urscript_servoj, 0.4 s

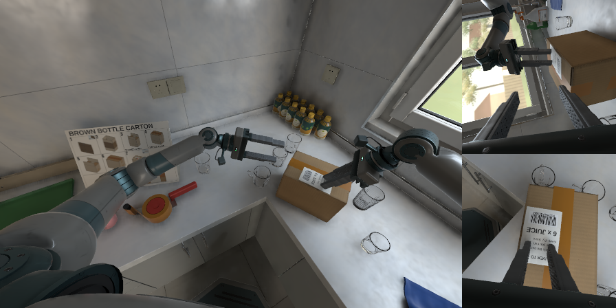R joints 48 57 -45 118 82 -83 -18, 548 -256 186, 15 39 -91, 93 -36 0, 32. L joints 45 32 -54 101 115 -39 -152, 591 -61 256, 6 -99 -13, 5 13 -99, 77. Torso joints 770. Base. Head 12 46. Camera 133 17 696, 68 14 -72, 21 -98 0
servoj([0.8449, 0.9979, -0.7899, 2.0608, 1.4397, -1.4460, -0.3159]) # right
rq_move(191) # right
servoj([0.7927, 0.5588, -0.9473, 1.7685, 2.0025, -0.6805, -2.6448]) # left
rq_move(101) # left
set_torso([0.770])
set_base([0.000, 0.000, 0.0000])
set_head([0.2076, 0.8025])

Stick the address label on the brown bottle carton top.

servoj([0.8841, 0.9186, -0.8163, 2.0531, 1.3990, -1.4743, -0.2550]) # right
servoj([0.8070, 0.5932, -0.9225, 1.7888, 2.0297, -0.7085, -2.6342]) # left
set_base([0.000, 0.000, -0.0002])
